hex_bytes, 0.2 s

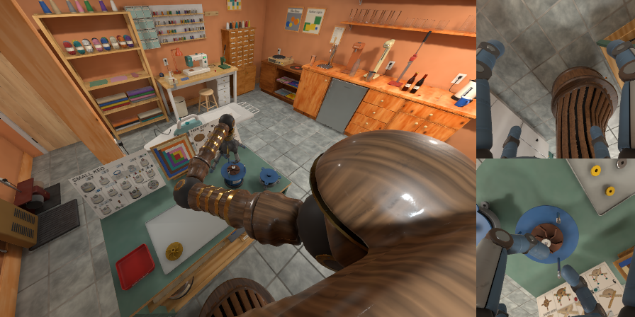R -55 737 699, 1 100 -1, -73 1 68, 32, tips 0 -26 163, 146 0 158, 0 26 163, -146 0 157. L -464 925 -399, 0 100 0, -76 0 65, 195, tips 0 110 179, 110 0 179, 0 -110 179, -110 0 179. Base. Head -36 46. Camera 1791, 0 72 70, 100 0 0

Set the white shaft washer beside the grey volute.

7277FA81C7E38077CED5C800800800800800800800800800800800800800800800800800800000800800800800800800800800800800800800800800800800800
